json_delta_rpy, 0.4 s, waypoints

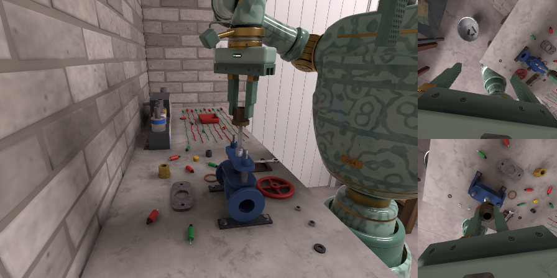R 497 -69 231, 1 0 -100, 36 -93 0, 27. L 513 231 356, 0 0 -100, 0 -100 0, 110. Base. Camera 771 288 334, -45 -82 -35, -88 48 0

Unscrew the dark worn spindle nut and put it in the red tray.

{"right": {"position": {"x": -20.4, "y": -45.0, "z": 30.1}, "rotation": {"roll": -0.1, "pitch": 0.1, "yaw": 0.2}, "grip": 0.14}, "left": {"position": {"x": -0.4, "y": 0.0, "z": 0.1}}, "base": {"forward": 0.0, "left": -0.4, "turn_left": 0.0}}
